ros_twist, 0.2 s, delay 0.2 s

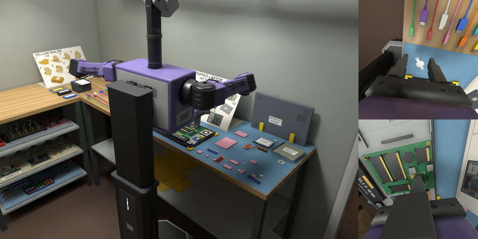R 413 14 36, 0 1 -100, 99 -10 0, 0. L 291 381 81, -1 0 -100, 99 -10 -1, 52. Base. Camera -841 -836 840, 70 55 -45, 62 -78 1

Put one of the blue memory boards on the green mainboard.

right_twist: {linear: {x: 0.000, y: 0.000, z: 0.000}, angular: {x: 0.00, y: 0.00, z: 0.00}}
right_gripper: {position: 0.000}
left_twist: {linear: {x: 0.000, y: 0.000, z: 0.000}, angular: {x: 0.00, y: 0.00, z: 0.00}}
left_gripper: {position: 0.052}
cmd_vel: {linear: {x: 0.000, y: 0.000}, angular: {z: 0.00}}
